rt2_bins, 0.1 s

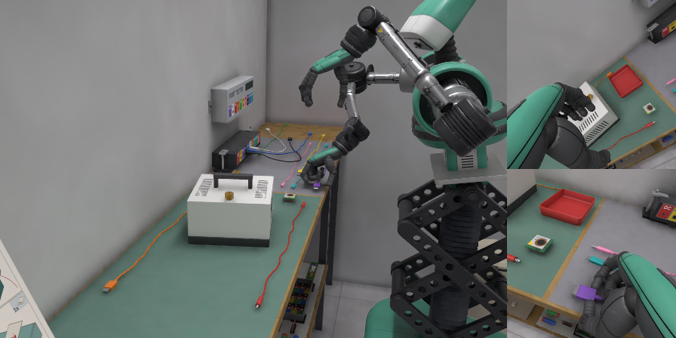R 409 126 4, -1 45 -89, 100 0 -1, 7, tips 18 32 106, 18 62 107, 6 44 66, -10 42 59, -21 41 53. L 373 332 308, 0 0 -100, -100 0 0, 61, tips 15 -9 125, 21 -85 126, 4 -85 125, -12 -86 122, -27 -87 110. Base. Camera 218 1621 538, 24 -92 -30, -97 -26 1

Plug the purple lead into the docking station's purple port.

0 128 128 131 128 128 128 243 128 128 128 128 128 128 128 128 128 128 128 128 128 128 128 128 128 128 128 128 128 94 128 128 128 128 128 128 128 128 128 128 128 128 128 128 128 128 128 128
